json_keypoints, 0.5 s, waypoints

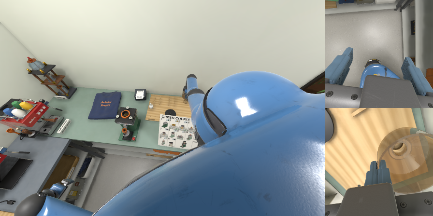R 486 -653 947, 0 0 -100, 48 -88 0, 4. L 376 386 1037, 29 18 -94, 50 -86 -1, 94. Base. Head -38 55. Camera 87 -45 1746, 45 -35 -82, -62 -79 0
{"right": {"points": [486.2, -653.2, 1066.7, 480.2, -642.6, 946.7, 491.7, -663.6, 946.7]}, "left": {"points": [340.7, 364.9, 1150.3, 404.3, 336.7, 1037.1, 347.1, 435.3, 1037.8]}, "base": [0.0, 0.0, 0.000], "head": [-0.663, 0.960]}

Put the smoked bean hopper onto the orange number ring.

{"right": {"points": [533.5, -488.3, 1135.9, 540.7, -478.3, 1016.2, 544.2, -498.0, 1016.4]}, "left": {"points": [340.8, 365.1, 1150.9, 404.4, 337.0, 1037.7, 347.2, 435.6, 1038.5]}}
